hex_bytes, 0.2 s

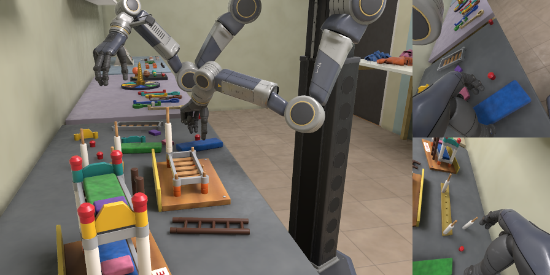R -284 174 1103, 0 100 0, -43 0 -90, 87, tips 15 -4 124, 24 98 125, 6 98 125, -10 41 66, -21 39 60. L -30 366 1154, 0 100 0, 42 0 -91, 68, tips 15 -5 124, 24 -88 125, 7 -89 125, -10 -40 66, -21 -39 59. Base. Camera 426, 0 32 95, 100 1 0

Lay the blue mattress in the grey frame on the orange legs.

8008008008008008001888008008008008008008008008008008008008008008008057E98307FC8017E34AF800800800800800800800800800800800800800800800800800800
